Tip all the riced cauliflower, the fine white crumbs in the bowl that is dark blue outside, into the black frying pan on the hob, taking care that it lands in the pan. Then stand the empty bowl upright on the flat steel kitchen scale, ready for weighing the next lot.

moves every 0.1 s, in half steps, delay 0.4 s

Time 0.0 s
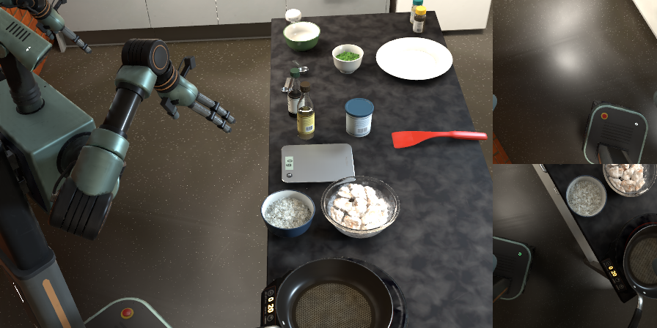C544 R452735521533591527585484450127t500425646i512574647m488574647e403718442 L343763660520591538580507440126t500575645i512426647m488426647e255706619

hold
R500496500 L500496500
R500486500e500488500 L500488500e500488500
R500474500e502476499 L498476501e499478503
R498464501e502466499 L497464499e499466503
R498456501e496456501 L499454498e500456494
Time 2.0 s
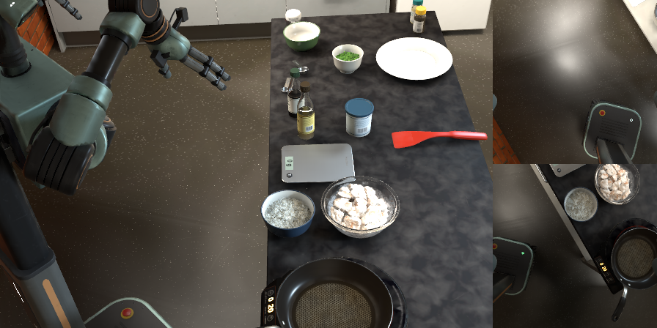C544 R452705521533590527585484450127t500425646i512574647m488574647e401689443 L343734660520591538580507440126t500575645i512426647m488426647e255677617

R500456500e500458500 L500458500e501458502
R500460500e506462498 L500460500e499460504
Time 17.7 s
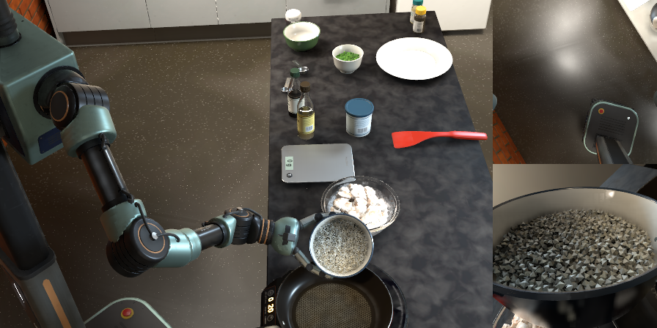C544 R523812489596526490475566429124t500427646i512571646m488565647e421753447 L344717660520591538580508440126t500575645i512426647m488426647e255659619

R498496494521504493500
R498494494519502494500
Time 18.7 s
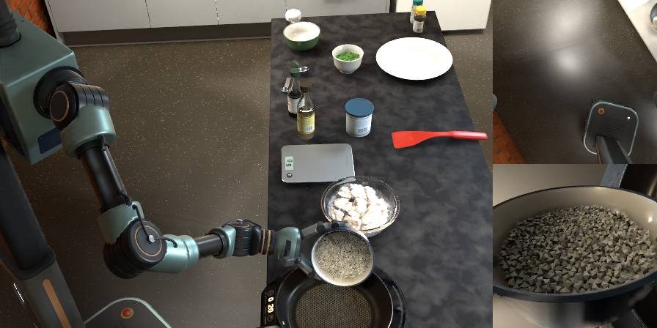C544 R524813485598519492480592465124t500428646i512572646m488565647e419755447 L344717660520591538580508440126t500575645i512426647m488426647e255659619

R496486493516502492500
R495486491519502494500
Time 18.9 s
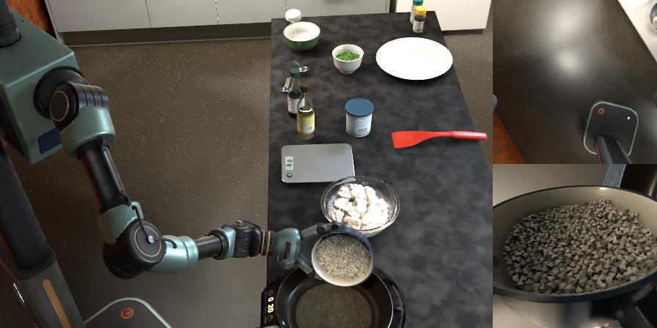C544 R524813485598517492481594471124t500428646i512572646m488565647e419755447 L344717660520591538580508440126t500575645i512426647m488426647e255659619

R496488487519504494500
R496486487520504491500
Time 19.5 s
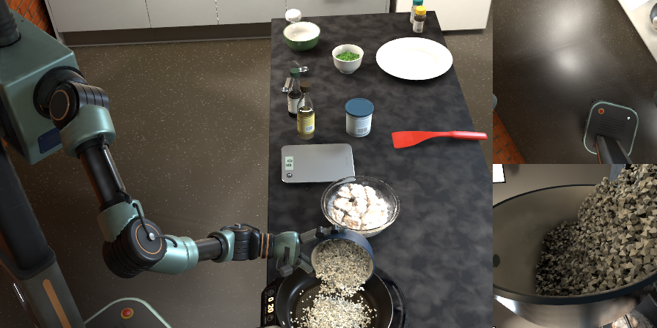C544 R524810482599513492486599491124t500428646i512572646m488565647e419752446 L344717660520591538580508440126t500575645i512426647m488426647e255659619

R492486482527506487500
R491488480527506487500
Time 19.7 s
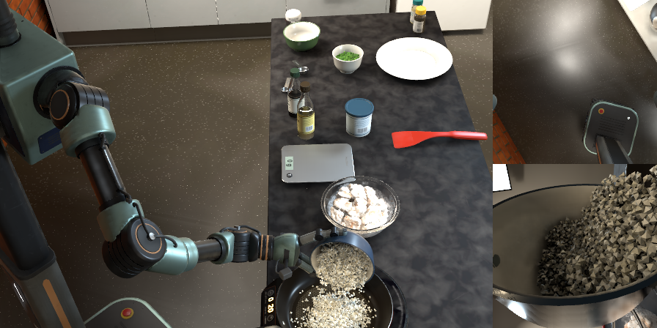C544 R524809480599511492489599499124t500428646i512572646m488565647e420752445 L344717660520591538580508440126t500575645i512426647m488426647e255659619

R489490478527504487500
R489490478529506486500
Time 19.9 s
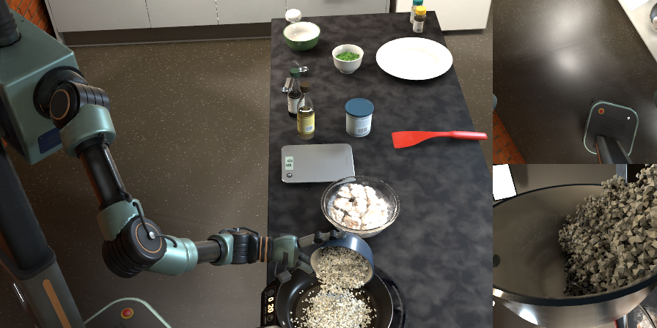C544 R523808479599508491492599507124t500428646i512572646m488565647e420751445 L344717660520591538580508440126t500575645i512426647m488426647e255659619

R489492478529506486500
R490492476531506486500
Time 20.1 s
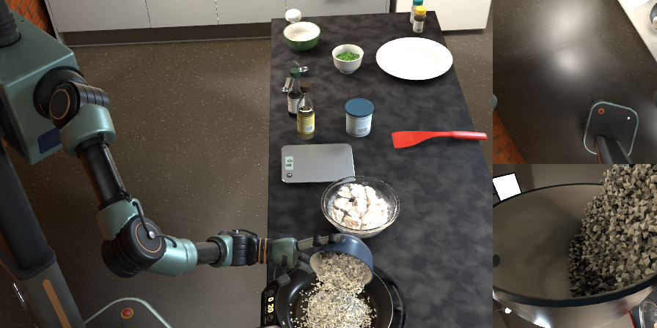C544 R523807477599505489497598517124t500428646i512572646m488565647e419751445 L344717660520591538580508440126t500575645i512426647m488426647e255659619

R488494477531506486500
R486496475531506486500
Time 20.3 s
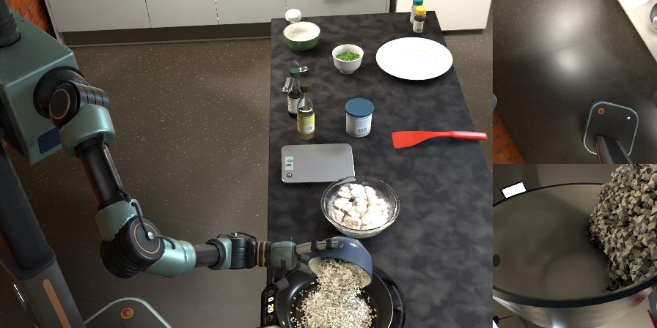C544 R522806474599502488501596527124t500428646i512572646m488565647e419751444 L344717660520591538580507440126t500575645i512426647m488426647e255659619

R486496475528506484500
R486496477528506484500
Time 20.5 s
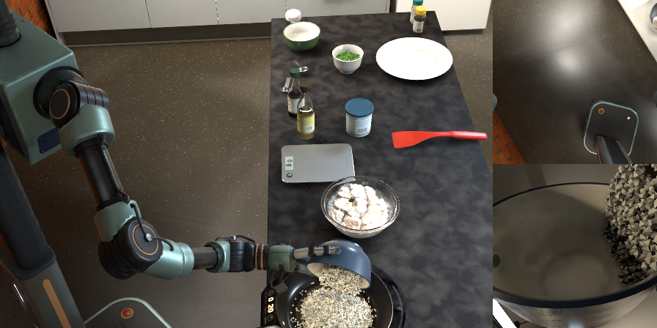C544 R521805471599498486508591540123t500428646i512572646m488565647e417752444 L344717660520591538580507440126t500575645i512426647m488426647e255659619

R487498479528506484500
R487498481523504486500
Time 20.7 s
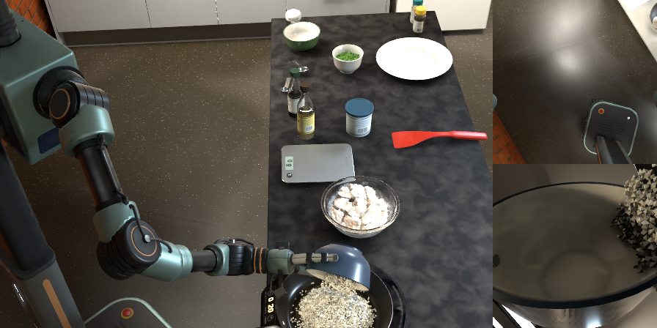C544 R520805469599496484512587548123t500428646i512572646m488565647e417752444 L344717660520591538580507440126t500575645i512426647m488426647e255659619

R489498487516502491500
R494498494507502496500
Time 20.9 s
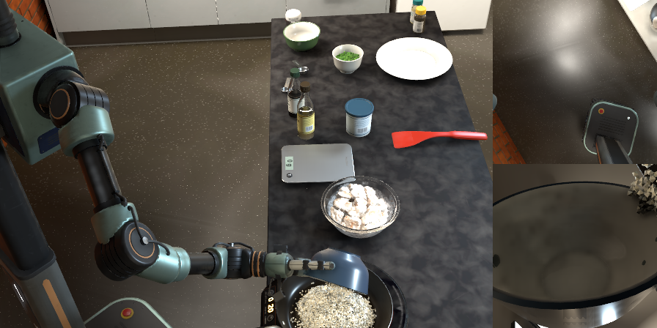C544 R519805466598492481517580557123t500428646i512571646m488565647e415753445 L344717660520591538580507440126t500575645i512426647m488426647e255659619

hold
hold
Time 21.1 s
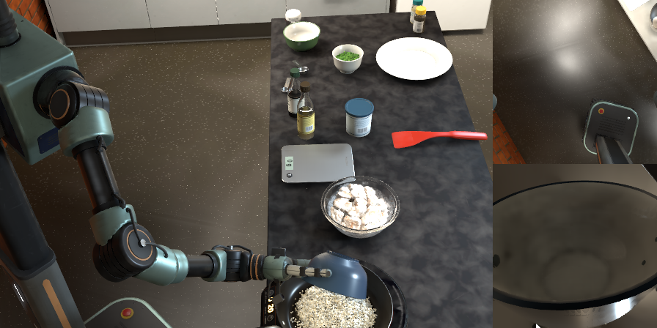C544 R518805464597489478523573565123t500428646i512571646m488564647e414755445 L344717660520591538580507440126t500575645i512426647m488426647e255659619

hold
hold
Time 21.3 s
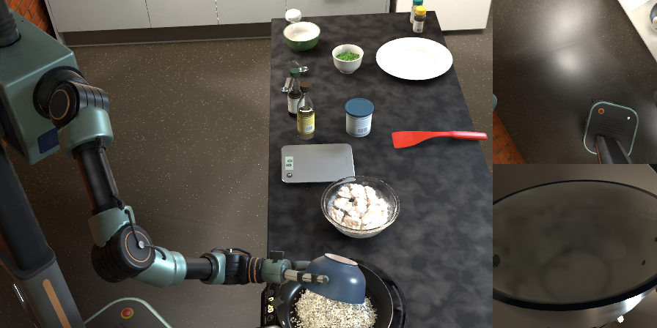C544 R517805462596487476526568569123t500428646i512571646m488564647e413756446 L344717660520591538580507440126t500575645i512426647m488426647e255659619

hold
hold
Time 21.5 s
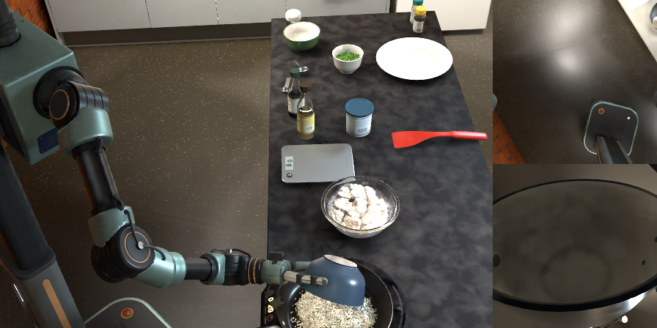C544 R516805462596487476527567569123t500428646i512571646m488564647e413757446 L344717660520591538580507440126t500575645i512426647m488426647e255659619

R503492509492498501500
R508488518484498501500
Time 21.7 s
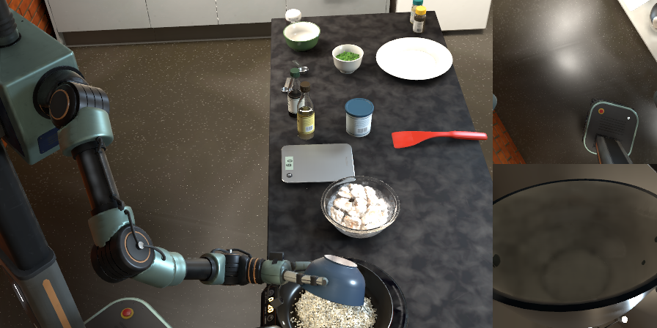C544 R516805462596487476527567569123t500428646i512571646m488564647e413757446 L344717660520591538580507440126t500575645i512426647m488426647e255659619

R514486531474498504500
R516486541466498505500
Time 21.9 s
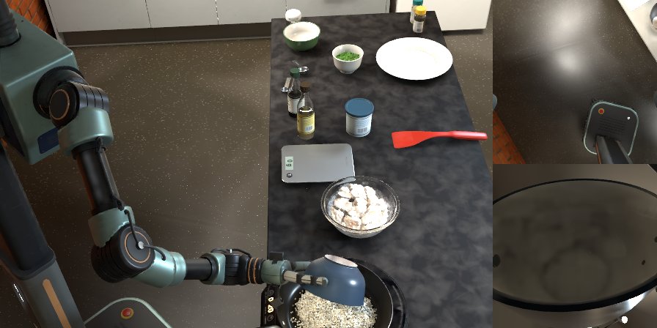C544 R516805462596487476527567569123t500428646i512571646m488564647e413757446 L344717660520591538580507440126t500575645i512426647m488426647e255659619

R517486551461496504500
R516488556463496504500
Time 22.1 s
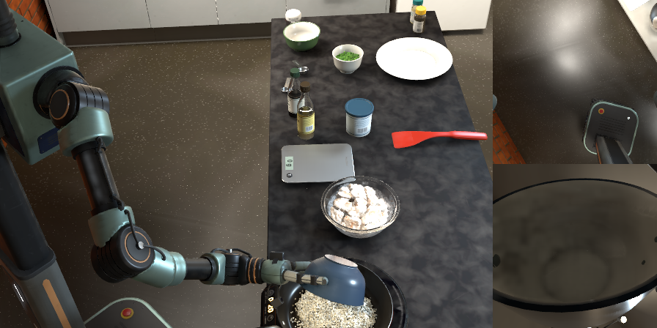C544 R517805463596487476526569568123t500428646i512571646m488564647e413757446 L344717660520591538580507440126t500575645i512426647m488426647e255659619

R516488562463496504500
R516490568461498502500
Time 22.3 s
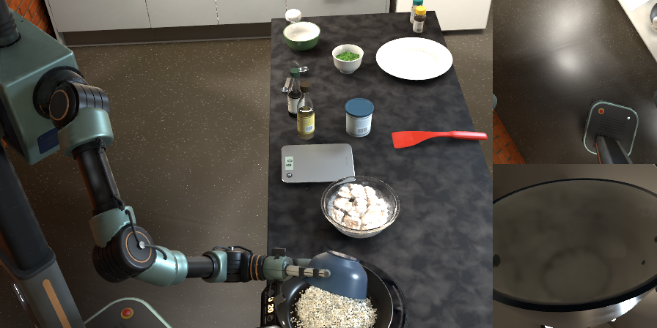C544 R518804466597486478525575562123t500428646i512571646m488564647e414757446 L344717660520591538580507440126t500575645i512426647m488426647e255659619

R516492575461498502500
R516494581461496502500
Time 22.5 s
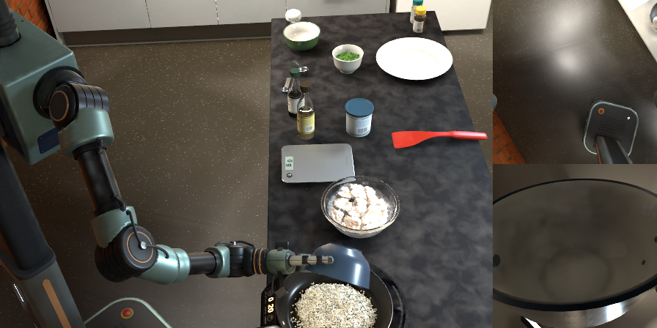C544 R520803471597485481523583551123t500428646i512571646m488564647e414759448 L344717660520591538580507440126t500575645i512426647m488426647e255659619

R517494583463496502500
R516496587462496500500
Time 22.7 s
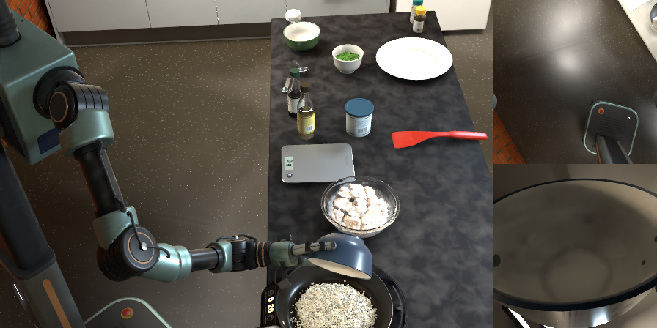C544 R522802477597484484521589540123t500428646i512571646m488564647e414762450 L344717660520591538580507440126t500575645i512426647m488426647e255659619

R515496590462496500500
R514496592463496502500
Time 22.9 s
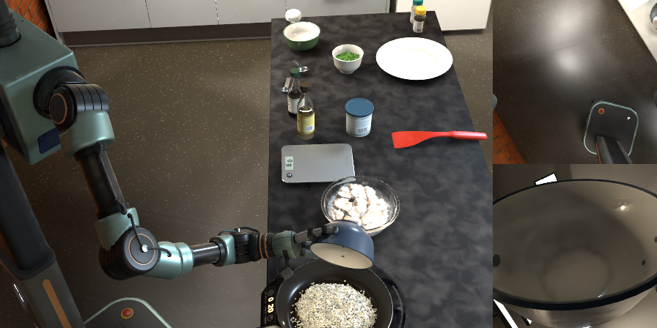C544 R524801485598483487520594526123t500428646i512571646m488564647e413767454 L344717660520591538580508440126t500575645i512426647m488426647e255659619

R514496594463496502500
R514498592462494500500
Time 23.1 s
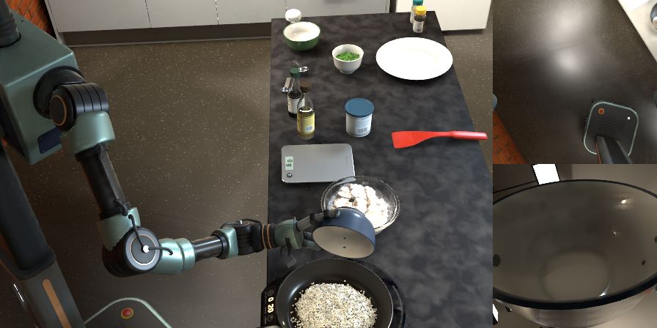C544 R526801494598482491519597513123t500428646i512571646m488564647e413771459 L344717660520591538580508440126t500575645i512426647m488426647e255659619

R514498594460494501500
R512500593461494502500
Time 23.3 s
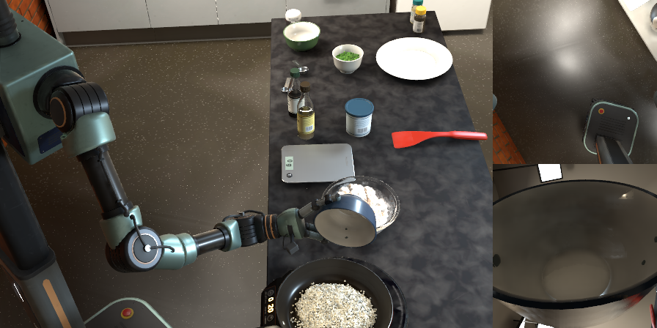C544 R528801503598481494519598500123t500428646i512571646m488564647e413776465 L344717660520591538580508440126t500575645i512426647m488426647e255659619

R510502594463492502500
R509504592465492501500
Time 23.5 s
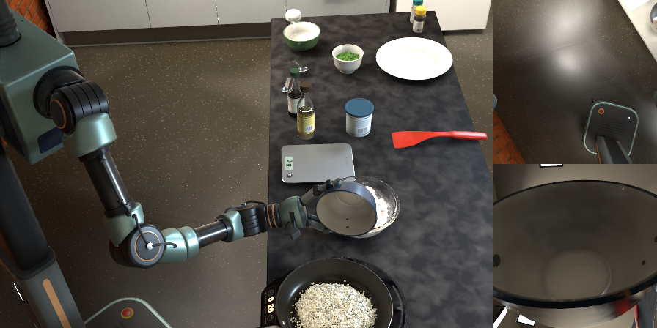C544 R530801513598481498518597487123t500428646i512571646m488564647e413780472 L344717660520591538580508440126t500575645i512426647m488426647e255659619

R508506594462490500500
R505506591462490500500
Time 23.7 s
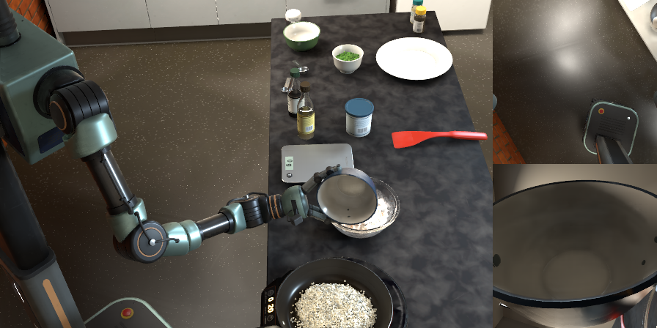C544 R531801524598481503519594473123t500428646i512571646m488564647e413784479 L344717660520591538580507440126t500575645i512426647m488426647e255659619

R502510590462490500500
R502512588465490501500
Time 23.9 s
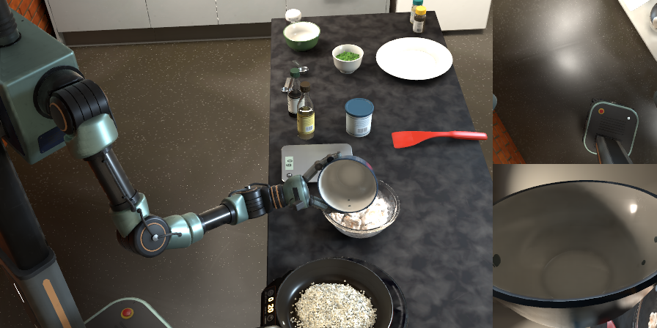C544 R532802534598483508519590461123t500428646i512571646m488564647e414786485 L344717660520591538580507440126t500575645i512426647m488426647e255659619

R500514582465488501500
R498516583465486501500
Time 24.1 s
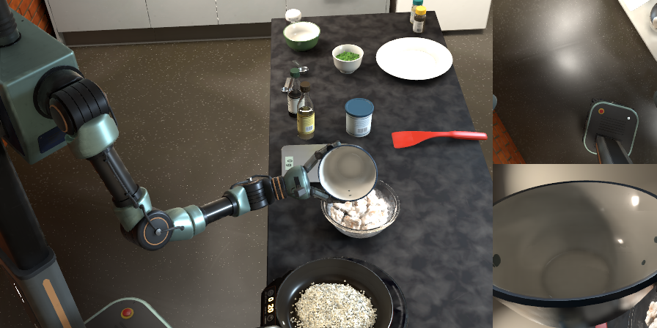C544 R534803546598484514521582446123t500428646i512571646m488564647e415788495 L344717660520591538580507440126t500575645i512426647m488426647e255659619

R495522580465486501500
R492524578465486501500
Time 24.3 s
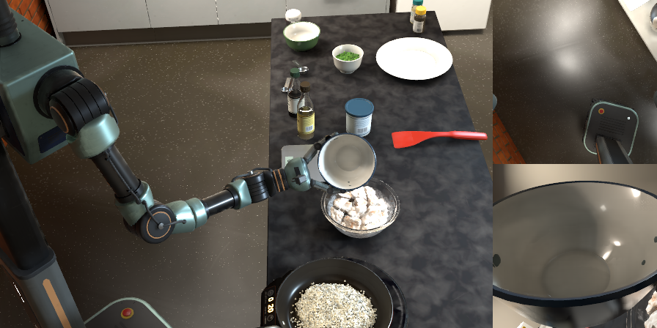C544 R534804554597486518522576439123t500428646i512571646m488564647e415789499 L344717660520591538580507440126t500575645i512426647m488426647e255659619

R490528573465486501500
R489530569465486501500
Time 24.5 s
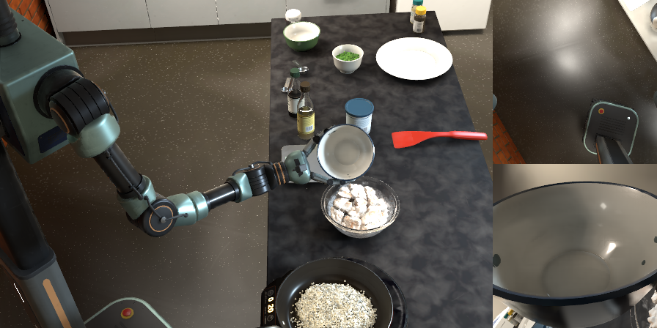C544 R534806563597489524525567430123t500428646i512571646m488564647e416789504 L344717660520591538580507440126t500575645i512426647m488426647e255659619

R486536566465484501500
R485538562465484501500
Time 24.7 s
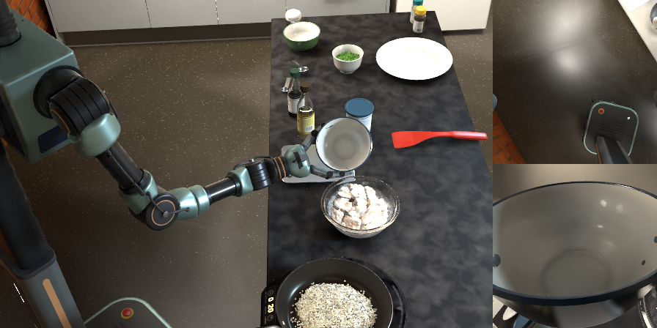C544 R534809572595493530528558423123t500428646i512571646m488564647e417789509 L344717660520591538580507440126t500575645i512426647m488426647e255659619

R483544556466484501500
R481548551467484502500
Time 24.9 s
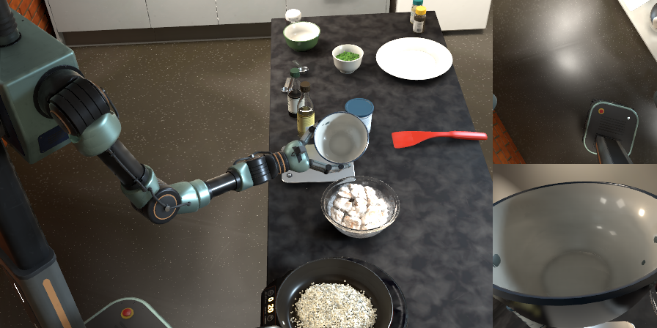C544 R533812580594497535532547418123t500428646i512571646m488564647e417789514 L344717660520591538580507440126t500575645i512426647m488426647e255659619

R477556545468484504500
R477560537468484504500
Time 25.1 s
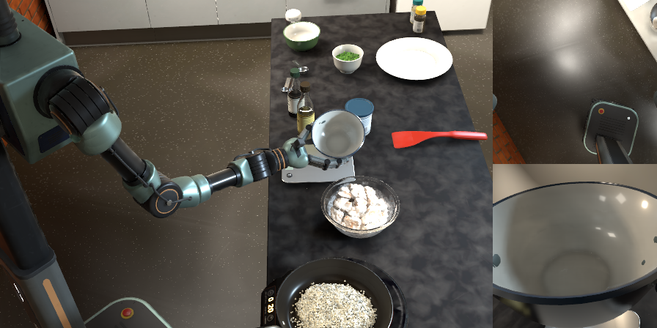C544 R532816588592503540536536414123t500428646i512571646m488564647e418788519 L344717660520591538580507440126t500575645i512426647m488426647e255659619

R477558527470486504500
R482552516476488504500
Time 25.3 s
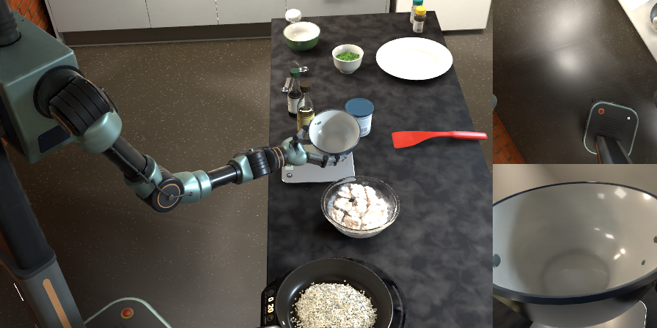C544 R530821594589508544541525412123t500428646i512571646m488564647e419787522 L344717660520591538580507440126t500575645i512426647m488426647e255659619

R487536506486494502500
R494520500494496502500
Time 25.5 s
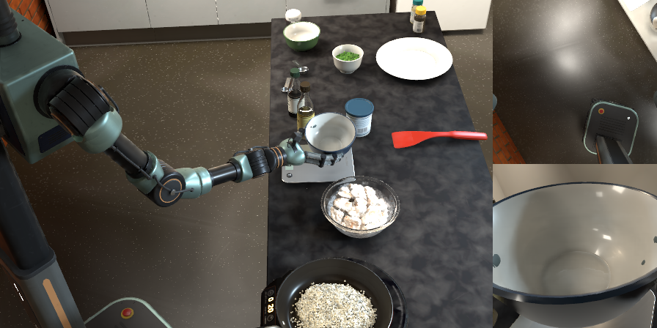C544 R528828599587515548546515412123t500428646i512571646m488564647e420786526 L344717660520591538580507440126t500575645i512426647m488426647e255659619

hold
R499498496500500500500
